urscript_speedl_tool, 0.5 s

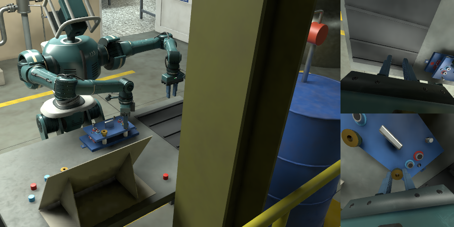R -164 959 1533, 0 100 -1, -7 1 100, 29. L 57 872 1704, -1 100 0, -78 0 -63, 30. Base. Camera 1041, 3 50 87, 100 -6 0

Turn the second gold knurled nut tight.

speedl(in_tool([0.001, 0.000, 0.001, -0.01, 0.01, 1.05]), a=5) # right
rq_move(165) # right
speedl(in_tool([0.000, 0.000, 0.000, 0.00, 0.00, 0.00]), a=5) # left
rq_move(185) # left
set_base([0.000, 0.000, 0.000])
